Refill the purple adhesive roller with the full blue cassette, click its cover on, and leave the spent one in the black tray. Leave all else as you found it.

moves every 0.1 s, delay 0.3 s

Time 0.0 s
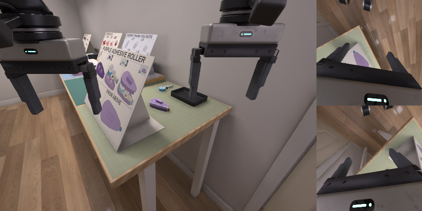C529 R534536312500600500400500500110e594494273 L456541306500600500400500500110e397499266 E500530

hold
R500499500 L500499500
R500495500e500495500 L500495500e500495500
R500490500e500489500 L500490500e500489500
R500485500e500484500 L500485500e500484500
R500481500e500481500 L500481500e500481500
R500477500e500479500 L500477500e500479500
R500473500e499477500 L500473500e501477500
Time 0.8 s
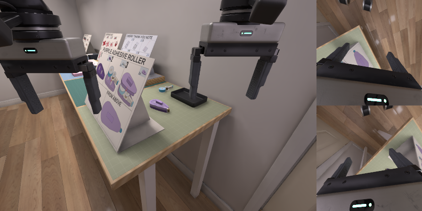C529 R534536312500600500400500500110e594494273 L456541306500600500400500500110e397499266 E500530

R500474500e499477500 L500474500e501477500
R500478500e500478500 L500478500e500478500
R500478500e500478500 L500478500e500478500
R500478500e500478500 L500478500e500478500
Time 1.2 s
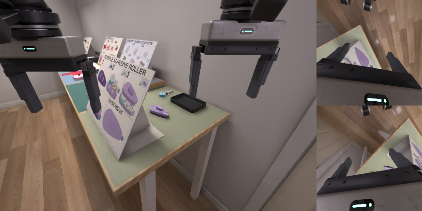C529 R534534312500600500400500500110e594494273 L456540306500600500400500500110e398499266 E500530

R500478500e500478500 L500478500e500478500
R500480500e500479500 L500480500e500479500
R500479500e500479500 L500479500e500479500
R500480500e500479500 L500480500e500479500
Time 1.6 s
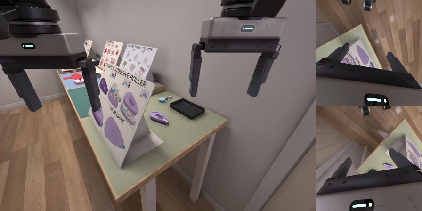C529 R534534312500600500400500500110e594494273 L456539306500600500400500500110e398498266 E500530

R500479500e500479500 L500479500e500479500
R500479500e500479500 L500479500e500479500
R500479500e500479500 L500479500e500479500
R500480500e500479500 L500480500e500479500
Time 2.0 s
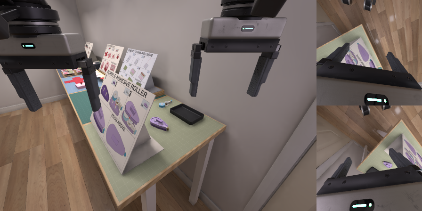C529 R534534312500600500400500500110e594494273 L456540306500600500400500500110e398498266 E500530

R500480500e500479500 L500480500e500480500
R500480500e500480500 L500480500e500480500
R500479500e500480500 L500479500e500480500
R500479500e500480500 L500479500e500480500
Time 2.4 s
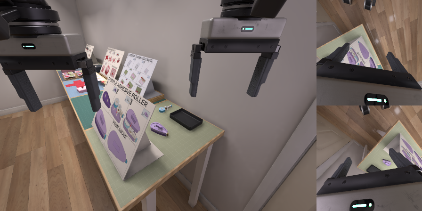C529 R534534312500600500400500500110e594494273 L456540306500600500400500500110e398498266 E500530

R500480500e500480500 L500480500e500480500
R500481500e500480500 L500482500e500480500
R500481500e500480500 L500481500e500480500
R500483500e501481500 L500482500e499481500
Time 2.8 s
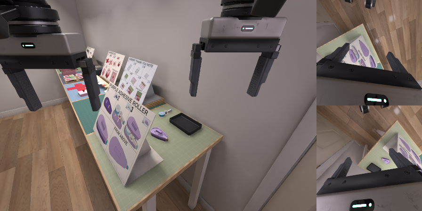C529 R534534312500600500400500500110e594494273 L456539306500600500400500500110e398498266 E500530

R500487500e502482501 L500486500e498482501
R500492500e501488501 L500492500e499488500
R500496500
L500499500
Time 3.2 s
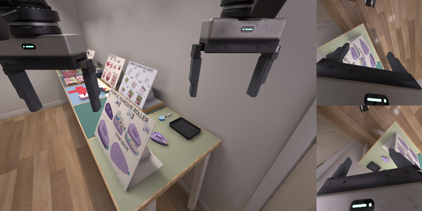C529 R534534312500600500400500500110e594494273 L456540306500600500400500500110e398498266 E500530

hold
R500499500
hold
hold
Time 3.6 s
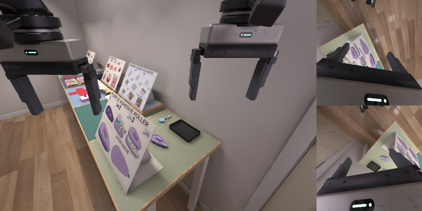C529 R534536312500600500400500500110e594494273 L456541306500600500400500500110e397499266 E500530

R499501500
R496503499499501502500
R491507499497501504500
R487511498496502505500
R483515496494503507500
R478517494493505509500
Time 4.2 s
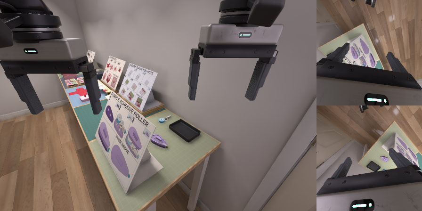C529 R534536311499600500400499500110e594495274 L456541306500600500400500500110e398499266 E500530

R474519493491506511500
R470521490489507512500e500519516
R467522487486508513500e500523518
R464521485484510514500e500525517
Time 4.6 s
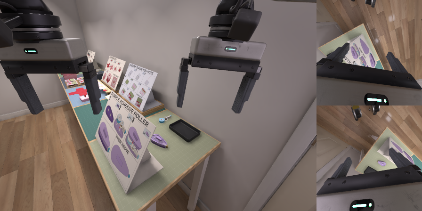C529 R526542310489599492401489506110e594498277 L456541306500600500400500500110e398499266 E500530

R462519482481512515500e499528517
R460516480478514515500e500531516
R459513479475516515500e499532515
R459509479472518514500e500537514
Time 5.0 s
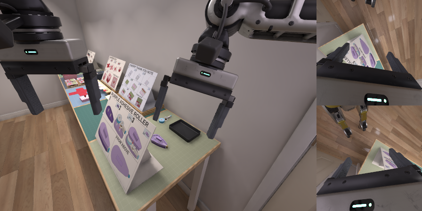C529 R512552305468592475406473522110e593507284 L456541306500600500400500500110e397499266 E500530

R460505480469519513500e499541513
R461501482466520512500e498543511
R463498486462521511500e498544508
R467495490459521509500e500546505
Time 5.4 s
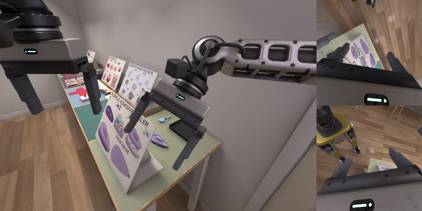C529 R495558296443569456421469553110e593521291 L456541306500600500400500500110e397499266 E500530

R471494495457521508500e501548500
R474495501454521506500e499549497
R478497507452520504500e499550493
R482501511450519503500e500550489
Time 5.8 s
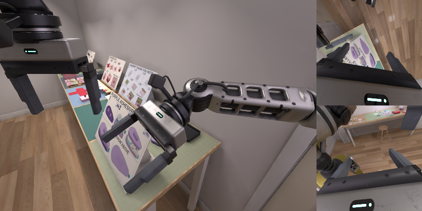C529 R479557289420532449446497584110e592539295 L456541306500600500400500500110e397499266 E500530

R486506515450518502500e499548486
R490513517449516501500
R494519518449515501500
R497525517449514500500
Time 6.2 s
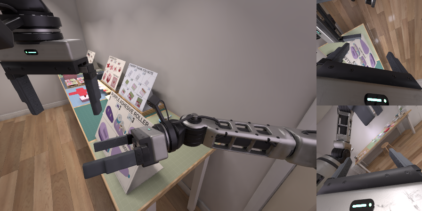C529 R469556292406495467470555578110e591560292 L456541306500600500400500500110e397499266 E500530

R499531515450513499500
R501536511451512499500
R503540506452511499500
R504542501454510499500e498530468
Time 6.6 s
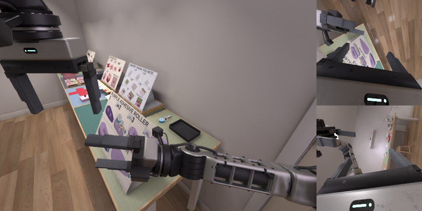C529 R466564299402481500482596522110e591578284 L456541306500600500400500500110e398499266 E500530

R505543497457509499500
R506543493459508498500
R506541488462507498500
R507538484465507498500
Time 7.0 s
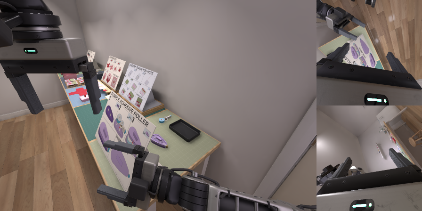C529 R467581302404493526482588455110e590593271 L456541306500600500400500500110e397499266 E500530

R506535482468506498500
R506531481471505498500
R505527482475504498500
R505522483479504498500
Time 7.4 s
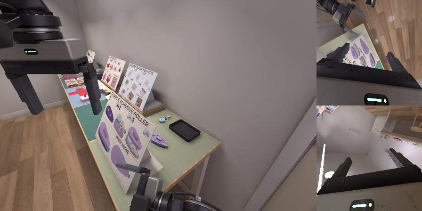C529 R470598297407514535476550417110e590602258 L456541306500600500400500500110e397499266 E500530

R504518484482503498500
R503514486486502498500e498505486
R502510490490502498500
R501506494494501499500
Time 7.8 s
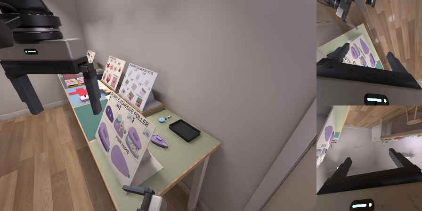C529 R473610289410530533471516406110e590605249 L456541306500600500400500500110e397499266 E500530

R501503497497500500500
hold
hold
hold
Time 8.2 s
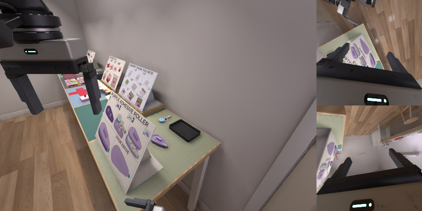C529 R474615285412537530468501405110e589607245 L456541306500600500400500500110e397499266 E500530

B500500497
B500500491
B500500482
B500500472
B500500462
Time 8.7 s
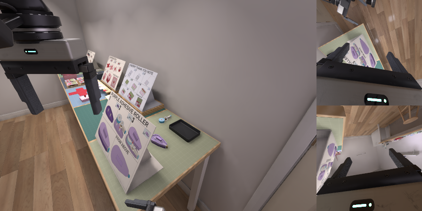C529 R474615285412537529468500405110e589607245 L456541306500600500400500500110e398499266 E500530

B500500454
L501500501 B500500446
B500500440
L501500500 B500500434
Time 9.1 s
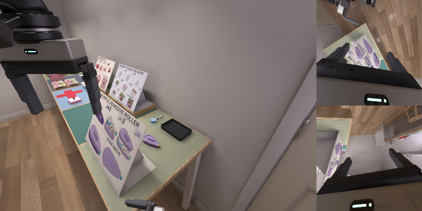C529 R474615285412537529469500405110e589607245 L456541306500600500400500500110e398499266 E500530

R501500500500501500500 B500500428
B500500424
B500500421
B500500419
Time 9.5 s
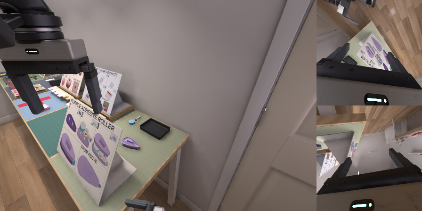C529 R474615285412537529469500405110e589607245 L456541306500600500400500500110e398499266 E500530

B500500418
B500500418
B500500419
B500500422
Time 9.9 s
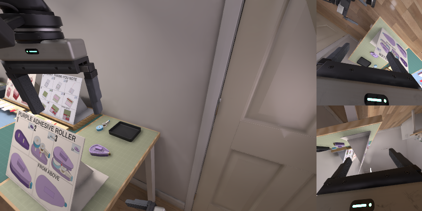C529 R474615285412537530468500405110e589607244 L456541306500600500400500500110e398499266 E500530

B500500426
L500500500 B500500430
B500500436
B500500442
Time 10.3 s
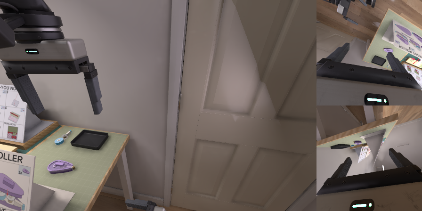C529 R474615285412537530468500405110e589607244 L456541306500600500400500500110e398499266 E500530

R499500500 B500500450
B500500457
B500500466
L499500500 B500500475
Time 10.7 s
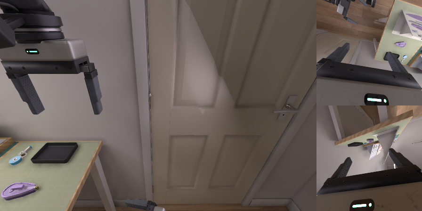C529 R474615285412537530468500405110e589607244 L456541306500600500400500500110e398499266 E500530

B500500485
R499500500500499500500 L499500499
L499500499 B506500504
B515500515
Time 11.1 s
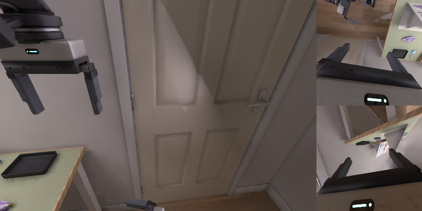C529 R474615285412537530468500405110e589607244 L456541306500600500400500500110e398499266 E500530

B526501526
B537501536
L499501501 B546502545
R499500501 B554502553
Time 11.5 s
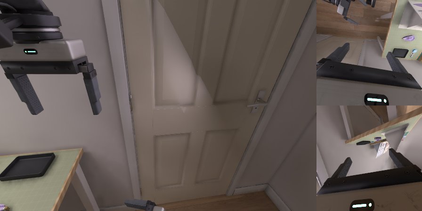C529 R474615285412537529469500405110e589607245 L456541306500600500400500500110e397499266 E500530

B560503559
B564504563
B566504566
L499500500 B567504567
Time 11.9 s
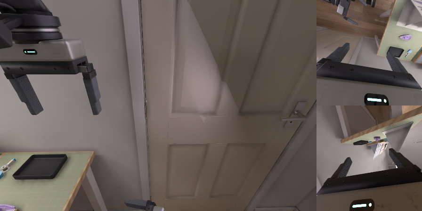C529 R473615285412537529469500405110e589607245 L456541306500600500400500500110e397499266 E500530

B566504566
B563504562
B559503558
B552503552
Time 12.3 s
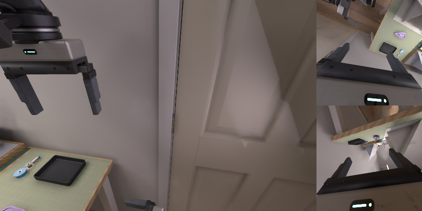C529 R473615285412537529469500405110e589607245 L456541306500600500400500500110e397499266 E500530

B544502544
B535501535
B526501525
B515500515
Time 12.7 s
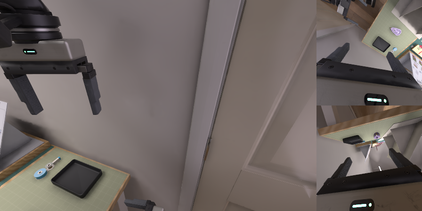C529 R473615284412537529469500405110e589607244 L456541306500600500400500500110e397499265 E500530

R501500499 L501499499
hold
hold
hold
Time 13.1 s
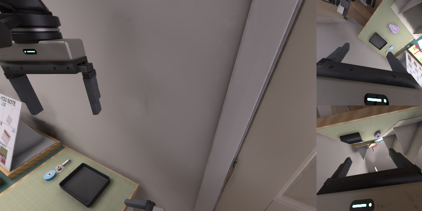C529 R473615284412537529469500405110e589607244 L456541306500600500400500500110e397499265 E500530

L499501501
hold
hold
E505502
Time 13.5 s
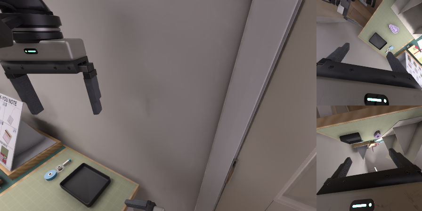C529 R474615285412537529469500405110e589607245 L456541306500600500400500500110e398499266 E500530

E525508
E556518
E590529
E618538
E633543
